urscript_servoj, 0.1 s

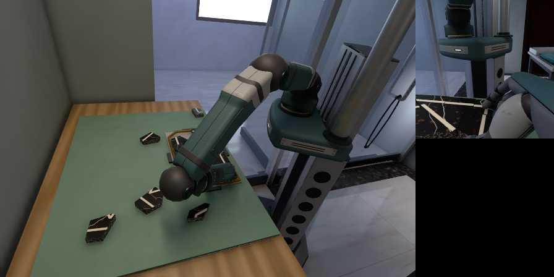R joints -61 68 62 113 -128, 299 350 46, 15 -71 -69, -92 -35 16, 33, tips 15 13 124, 15 79 125, 6 43 74. Torso joints 629. Base. Camera 261 866 515, 13 -82 -56, -97 -23 11
servoj([-1.0560, 1.1782, 1.0797, 1.9787, -2.2269])
rq_move(168)
set_thumb([0.015, 0.013, 0.124])
set_index([0.015, 0.079, 0.125])
set_middle([0.006, 0.043, 0.074])
set_torso([0.629])
set_base([0.000, 0.000, 0.0000])

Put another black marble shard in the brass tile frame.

servoj([-1.0650, 1.1814, 1.0842, 1.9807, -2.2097])
set_thumb([0.014, 0.013, 0.124])
set_base([0.000, 0.000, 0.0002])
